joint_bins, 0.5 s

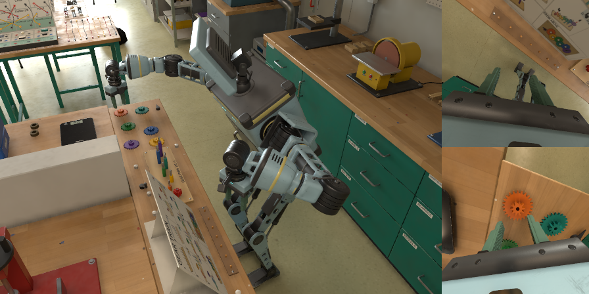R joints 114 69 -84 56 -92 92 -129, 508 -644 68, 1 2 -100, -90 -44 -2, 48. L joints 147 83 -95 128 -71 107 -114, 345 383 195, 0 0 -100, 31 -95 0, 60. Torso joints 400. Base. Camera 776 1168 1131, -34 -71 -62, -90 44 -1

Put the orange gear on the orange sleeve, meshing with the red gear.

123 126 127 120 128 123 126 111 128 128 128 128 128 128 128 138 128 128 128 128
